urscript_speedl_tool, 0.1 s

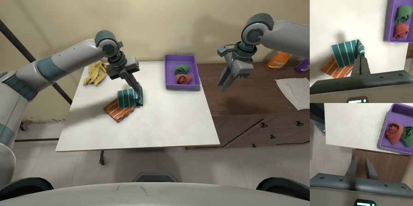R 307 478 411, 0 100 -1, -3 1 100, 29. L -95 527 444, 28 96 4, 95 -28 15, 3. Base. Head 0 56. Camera 1445, 0 83 56, 100 0 0

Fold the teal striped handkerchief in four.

speedl(in_tool([0.000, 0.000, 0.000, 0.00, 0.00, 0.00]), a=5) # right
rq_move(198) # right
speedl(in_tool([0.000, -0.102, -0.018, -0.49, 0.00, 0.00]), a=5) # left
rq_move(244) # left
set_base([0.000, 0.000, 0.00])
set_head([0.00, 0.00])
